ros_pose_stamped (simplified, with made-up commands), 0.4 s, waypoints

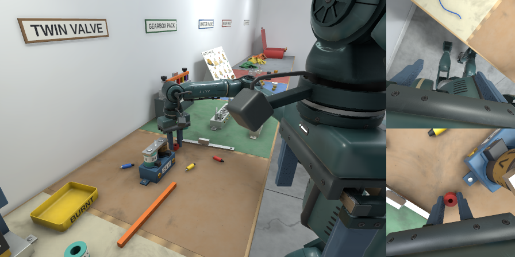R 462 -388 30, -1 0 -100, 80 60 -1, 26. L 256 133 258, 0 0 -100, 0 -100 0, 110. Base. Camera 377 313 453, 2 -89 -45, -100 -3 0
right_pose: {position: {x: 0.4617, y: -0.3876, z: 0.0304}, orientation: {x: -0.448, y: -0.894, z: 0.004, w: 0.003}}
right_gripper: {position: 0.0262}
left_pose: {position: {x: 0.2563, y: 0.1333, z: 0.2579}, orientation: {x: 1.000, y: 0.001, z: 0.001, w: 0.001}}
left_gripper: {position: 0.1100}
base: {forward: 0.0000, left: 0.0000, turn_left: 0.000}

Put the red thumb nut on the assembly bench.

right_pose: {position: {x: 0.4620, y: -0.3875, z: 0.0187}, orientation: {x: -0.447, y: -0.895, z: 0.003, w: 0.002}}
right_gripper: {position: 0.0172}
left_pose: {position: {x: 0.2562, y: 0.1334, z: 0.2580}, orientation: {x: 1.000, y: 0.001, z: 0.001, w: 0.001}}
base: {forward: -0.0002, left: -0.0002, turn_left: 0.000}
